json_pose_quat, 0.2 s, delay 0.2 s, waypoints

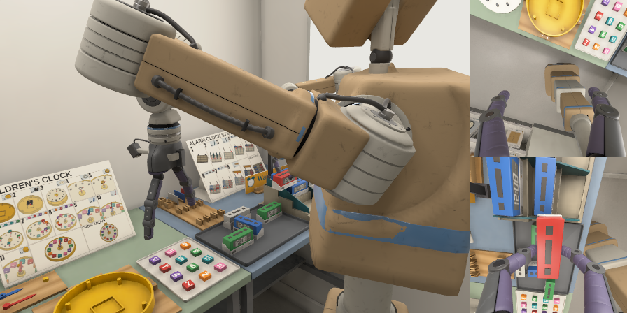R 330 -524 189, 5 -2 -100, -93 35 -5, 34, tips 0 -25 146, 0 25 146. L 365 176 340, 0 0 -100, 0 -100 0, 126, tips 0 75 146, 0 -74 147. Base. Camera 0 685 636, 39 -88 -29, -92 -40 -3
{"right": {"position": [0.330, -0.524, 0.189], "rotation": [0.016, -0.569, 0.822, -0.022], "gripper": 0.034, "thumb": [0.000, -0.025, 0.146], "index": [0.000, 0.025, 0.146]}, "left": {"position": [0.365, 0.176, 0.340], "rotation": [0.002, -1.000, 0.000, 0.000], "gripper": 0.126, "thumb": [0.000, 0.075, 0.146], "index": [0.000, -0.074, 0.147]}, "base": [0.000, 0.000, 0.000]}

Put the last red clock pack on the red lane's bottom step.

{"right": {"position": [0.332, -0.516, 0.193], "rotation": [0.014, -0.569, 0.822, -0.022], "gripper": 0.019, "thumb": [0.000, -0.014, 0.143], "index": [0.000, 0.007, 0.141]}, "left": {"position": [0.367, 0.185, 0.338], "rotation": [0.000, -1.000, 0.000, 0.001]}, "base": [-0.006, -0.023, -0.073]}
